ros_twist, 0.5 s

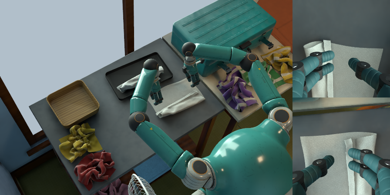R 566 -119 849, -22 -6 -97, -97 2 22, 22, tips 0 -20 146, 12 19 146, -12 19 146. L 575 112 850, -23 1 -97, 97 -2 -23, 22, tips 0 20 145, 12 -19 146, -12 -19 147. Base. Camera -213 702 2466, 43 -29 -85, -53 -85 2

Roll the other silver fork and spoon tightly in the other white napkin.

right_twist: {linear: {x: 0.060, y: -0.005, z: -0.010}, angular: {x: 0.02, y: -0.23, z: 0.00}}
right_gripper: {position: 0.022}
right_thumb: {thumb_x: 0.000, thumb_y: 0.000, thumb_z: 0.000}
right_index: {index_x: 0.000, index_y: 0.000, index_z: 0.000}
right_middle: {middle_x: 0.000, middle_y: 0.000, middle_z: 0.000}
left_twist: {linear: {x: 0.058, y: -0.005, z: -0.011}, angular: {x: -0.01, y: -0.25, z: 0.00}}
left_gripper: {position: 0.022}
left_thumb: {thumb_x: 0.000, thumb_y: 0.000, thumb_z: 0.000}
left_index: {index_x: 0.000, index_y: 0.000, index_z: 0.000}
left_middle: {middle_x: 0.000, middle_y: 0.000, middle_z: 0.000}
cmd_vel: {linear: {x: 0.000, y: 0.000}, angular: {z: 0.000}}
